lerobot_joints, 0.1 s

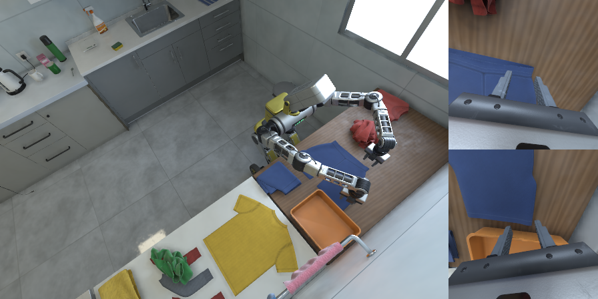R joints 104 2 -109 30 -67 93 -85, 606 -98 94, 0 0 -100, 93 37 0, 47. L joints 107 35 -103 79 104 -89 -47, 522 195 77, 0 0 -100, 100 0 0, 47. Torso joints 241. Base. Camera 626 -721 1345, -49 18 -86, 55 82 -14
{"right_j1.pos": 103.9, "right_j2.pos": 1.8, "right_j3.pos": -108.7, "right_j4.pos": 30.3, "right_j5.pos": -67.2, "right_j6.pos": 92.9, "right_j7.pos": -84.8, "right_grip.pos": 43, "left_j1.pos": 107.0, "left_j2.pos": 34.5, "left_j3.pos": -103.5, "left_j4.pos": 78.9, "left_j5.pos": 104.2, "left_j6.pos": -89.2, "left_j7.pos": -47.3, "left_grip.pos": 43, "t1.pos": 240.8, "forward.pos": 0.0, "left.pos": 0.0, "turn_left.pos": 0.0}

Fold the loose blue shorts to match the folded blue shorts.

{"right_j1.pos": 101.9, "right_j2.pos": 0.3, "right_j3.pos": -109.4, "right_j4.pos": 26.4, "right_j5.pos": -67.4, "right_j6.pos": 92.1, "right_j7.pos": -80.1, "right_grip.pos": 38, "left_j1.pos": 106.2, "left_j2.pos": 33.6, "left_j3.pos": -105.2, "left_j4.pos": 78.2, "left_j5.pos": 104.7, "left_j6.pos": -86.8, "left_j7.pos": -47.6, "left_grip.pos": 38, "t1.pos": 241.2, "forward.pos": -0.2, "left.pos": 0.0, "turn_left.pos": 0.0}
